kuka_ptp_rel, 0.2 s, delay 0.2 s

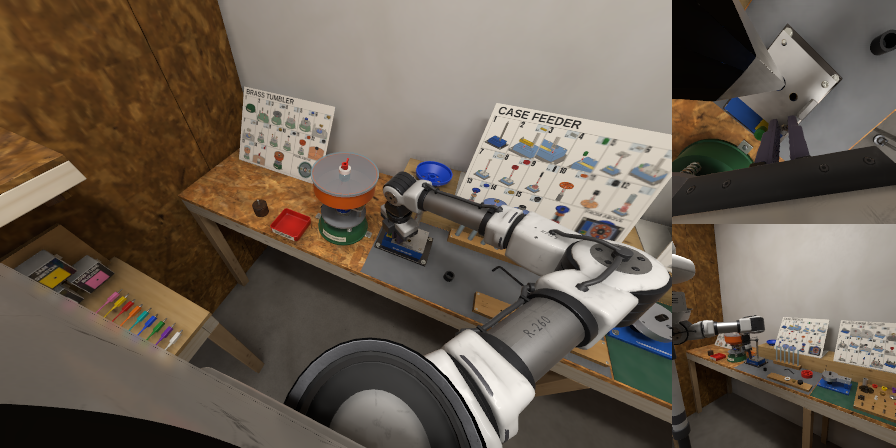R joints 47 93 -105 109 77 -77 105, 738 20 61, 15 -13 -98, -64 -77 0, 13. Torso joints 666. Base. Camera 242 29 671, 60 24 -77, 37 -93 0

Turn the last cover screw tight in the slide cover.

PTP_REL {A1 1.80, A2 1.00, A3 -0.06, A4 0.43, A5 2.52, A6 4.29, A7 -21.87}
SET_torso({t1 -4.2})
